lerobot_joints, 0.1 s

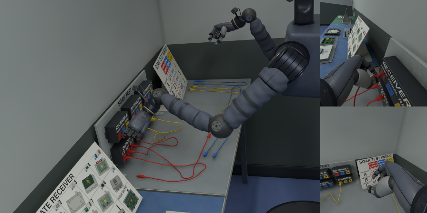R joints 29 33 9 128 43 -92 54, 535 -276 383, 41 52 -75, 89 -40 21, 13, tips 15 27 124, 15 67 126, 7 43 74, -10 40 66, -21 40 59. L joints 43 19 -23 72 -19 -86 122, 716 384 178, 66 9 -74, 15 -99 1, 1, tips 16 -34 125, 16 -56 126, 7 -45 63, -10 -43 56, -22 -42 51. Torso joints 758. Base. Camera -163 1499 953, 47 -77 -43, -88 -45 -15
{"right_j1.pos": 28.9, "right_j2.pos": 33.4, "right_j3.pos": 9.2, "right_j4.pos": 128.0, "right_j5.pos": 42.8, "right_j6.pos": -92.1, "right_j7.pos": 54.0, "right_grip.pos": 14, "right_thumb_x.pos": 15.5, "right_thumb_y.pos": 26.9, "right_thumb_z.pos": 124.3, "right_index_x.pos": 15.3, "right_index_y.pos": 66.7, "right_index_z.pos": 125.5, "right_middle_x.pos": 6.6, "right_middle_y.pos": 43.3, "right_middle_z.pos": 74.1, "right_ring_x.pos": -9.9, "right_ring_y.pos": 40.0, "right_ring_z.pos": 66.0, "right_little_x.pos": -21.1, "right_little_y.pos": 39.5, "right_little_z.pos": 59.3, "left_j1.pos": 42.8, "left_j2.pos": 19.4, "left_j3.pos": -22.8, "left_j4.pos": 71.7, "left_j5.pos": -19.1, "left_j6.pos": -85.7, "left_j7.pos": 122.0, "left_grip.pos": 1, "left_thumb_x.pos": 16.4, "left_thumb_y.pos": -34.1, "left_thumb_z.pos": 124.8, "left_index_x.pos": 16.1, "left_index_y.pos": -55.7, "left_index_z.pos": 126.1, "left_middle_x.pos": 6.5, "left_middle_y.pos": -44.8, "left_middle_z.pos": 62.9, "left_ring_x.pos": -10.4, "left_ring_y.pos": -42.8, "left_ring_z.pos": 55.8, "left_little_x.pos": -22.0, "left_little_y.pos": -41.6, "left_little_z.pos": 50.9, "t1.pos": 757.7, "forward.pos": 0.0, "left.pos": 0.0, "turn_left.pos": 0.0}

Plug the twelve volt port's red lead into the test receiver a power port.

{"right_j1.pos": 29.0, "right_j2.pos": 33.4, "right_j3.pos": 9.0, "right_j4.pos": 127.9, "right_j5.pos": 42.7, "right_j6.pos": -92.1, "right_j7.pos": 54.0, "right_grip.pos": 14, "right_thumb_x.pos": 15.5, "right_thumb_y.pos": 26.6, "right_thumb_z.pos": 123.8, "right_index_x.pos": 14.6, "right_index_y.pos": 67.4, "right_index_z.pos": 125.2, "right_middle_x.pos": 6.5, "right_middle_y.pos": 43.3, "right_middle_z.pos": 73.9, "right_ring_x.pos": -10.0, "right_ring_y.pos": 40.5, "right_ring_z.pos": 65.6, "right_little_x.pos": -21.4, "right_little_y.pos": 39.6, "right_little_z.pos": 58.6, "left_j1.pos": 43.5, "left_j2.pos": 19.1, "left_j3.pos": -22.8, "left_j4.pos": 70.5, "left_j5.pos": -19.2, "left_j6.pos": -85.2, "left_j7.pos": 122.1, "left_grip.pos": 0, "left_thumb_x.pos": 17.9, "left_thumb_y.pos": -47.5, "left_thumb_z.pos": 120.8, "left_index_x.pos": 18.3, "left_index_y.pos": -42.7, "left_index_z.pos": 121.4, "left_middle_x.pos": 6.5, "left_middle_y.pos": -44.8, "left_middle_z.pos": 62.8, "left_ring_x.pos": -10.6, "left_ring_y.pos": -43.0, "left_ring_z.pos": 55.7, "left_little_x.pos": -21.6, "left_little_y.pos": -41.6, "left_little_z.pos": 50.9, "t1.pos": 757.7, "forward.pos": 0.1, "left.pos": 0.0, "turn_left.pos": 0.0}
